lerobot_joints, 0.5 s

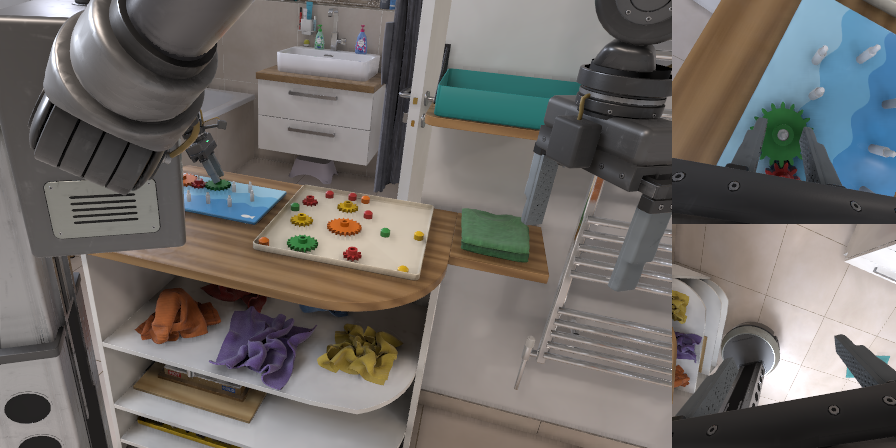R joints -30 137 33 101 -74 37 132, 476 -436 414, 0 0 -100, 0 -100 0, 110. L joints 72 107 -124 93 -17 17 -120, 228 686 51, 42 -14 -90, -32 -95 0, 38. Torso joints 792. Base. Camera 140 -755 619, 28 85 -45, 96 -28 6
{"right_j1.pos": -29.9, "right_j2.pos": 137.1, "right_j3.pos": 33.3, "right_j4.pos": 101.0, "right_j5.pos": -74.5, "right_j6.pos": 37.3, "right_j7.pos": 132.1, "right_grip.pos": 100, "left_j1.pos": 72.4, "left_j2.pos": 107.4, "left_j3.pos": -123.7, "left_j4.pos": 93.1, "left_j5.pos": -16.8, "left_j6.pos": 16.6, "left_j7.pos": -119.6, "left_grip.pos": 35, "t1.pos": 791.7, "forward.pos": 0.0, "left.pos": 0.0, "turn_left.pos": 0.0}

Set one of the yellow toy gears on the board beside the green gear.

{"right_j1.pos": -30.0, "right_j2.pos": 137.3, "right_j3.pos": 33.4, "right_j4.pos": 101.0, "right_j5.pos": -74.4, "right_j6.pos": 37.3, "right_j7.pos": 132.2, "right_grip.pos": 100, "left_j1.pos": 68.6, "left_j2.pos": 103.3, "left_j3.pos": -102.8, "left_j4.pos": 102.4, "left_j5.pos": -36.3, "left_j6.pos": 4.6, "left_j7.pos": -107.6, "left_grip.pos": 35, "t1.pos": 791.7, "forward.pos": 0.0, "left.pos": 0.0, "turn_left.pos": 0.0}
